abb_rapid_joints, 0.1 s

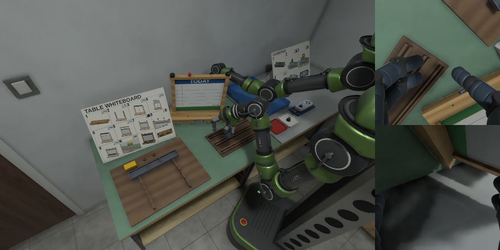R joints 5 45 50 16 -72 -86, 815 -147 86, 39 78 -48, -16 58 80, 126, tips 0 -75 146, 12 73 147, -12 74 147. L joints -27 5 141 -32 -98 -159, 463 116 194, 24 6 -97, 95 21 24, 34, tips 0 26 146, 12 -25 147, -12 -25 147. Torso joints 539. Base. Camera 233 686 874, 41 -55 -73, -80 -61 1
T_ROB_R: MoveAbsJ [5.4,44.8,50.0,16.1,-72.0,-86.0], vmax, fine, tool0;
T_ROB_R: g_MoveTo 126.1;
T_ROB_R: Set_thumb [0.0,-74.7,145.9];
T_ROB_R: Set_index [11.5,73.4,146.9];
T_ROB_R: Set_middle [-11.5,74.0,146.7];
T_ROB_L: MoveAbsJ [-27.1,4.9,141.4,-31.8,-98.1,-159.1], vmax, fine, tool0;
T_ROB_L: g_MoveTo 33.8;
T_ROB_L: Set_thumb [0.0,26.0,145.5];
T_ROB_L: Set_index [11.5,-25.0,146.7];
T_ROB_L: Set_middle [-11.5,-24.9,146.7];
Set_torso [539.1];
Set_base [0.0,0.0,0.0];

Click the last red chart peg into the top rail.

T_ROB_R: MoveAbsJ [5.4,43.9,51.0,16.0,-72.1,-85.9], vmax, fine, tool0;
T_ROB_R: g_MoveTo 126.0;
T_ROB_R: Set_thumb [0.0,-74.4,146.4];
T_ROB_R: Set_index [11.5,73.7,146.7];
T_ROB_R: Set_middle [-11.5,73.9,146.8];
T_ROB_L: g_MoveTo 33.6;
T_ROB_L: Set_thumb [0.0,25.6,145.5];
T_ROB_L: Set_index [11.5,-24.6,146.6];
T_ROB_L: Set_middle [-11.5,-24.5,146.6];
Set_base [0.0,-0.1,0.0];
